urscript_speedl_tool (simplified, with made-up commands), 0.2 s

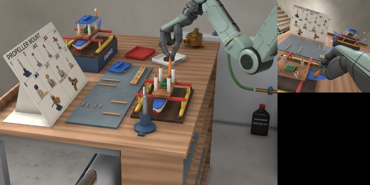R 127 641 1753, -3 94 -33, -91 11 41, 0, tips 20 47 148, 31 64 150, 9 67 150, -13 51 69. Base. Camera 804, 0 42 91, 100 1 0

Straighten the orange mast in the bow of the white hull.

speedl(in_tool([0.043, -0.017, 0.006, -0.23, -0.48, -0.06]), a=5)
rq_move(255)
set_thumb([0.000, 0.005, -0.002])
set_index([0.000, 0.000, 0.000])
set_middle([0.000, 0.000, 0.000])
set_ring([0.000, 0.000, 0.000])
set_base([0.000, 0.000, 0.00])
